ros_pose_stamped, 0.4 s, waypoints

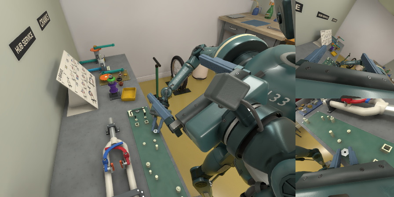R 362 -238 850, 37 71 -60, 89 -46 0, 22. L 338 69 1357, 38 -92 -7, -85 -37 38, 110. Base. Camera 403 309 1518, -1 -77 -63, -100 6 -5
right_pose: {position: {x: 0.3617, y: -0.2375, z: 0.8497}, orientation: {x: -0.763, y: -0.466, z: -0.385, w: 0.232}}
right_gripper: {position: 0.0225}
left_pose: {position: {x: 0.3382, y: 0.0691, z: 1.3574}, orientation: {x: 0.675, y: -0.282, z: 0.480, w: 0.484}}
left_gripper: {position: 0.1100}
base: {forward: 0.0000, left: 0.0000, turn_left: 0.000}

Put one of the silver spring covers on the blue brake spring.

right_pose: {position: {x: 0.4691, y: -0.1535, z: 0.9224}, orientation: {x: -0.743, y: -0.496, z: -0.375, w: 0.247}}
right_gripper: {position: 0.0185}
left_pose: {position: {x: 0.3382, y: 0.0692, z: 1.3574}, orientation: {x: 0.675, y: -0.282, z: 0.480, w: 0.484}}
base: {forward: -0.0001, left: -0.0001, turn_left: 0.000}
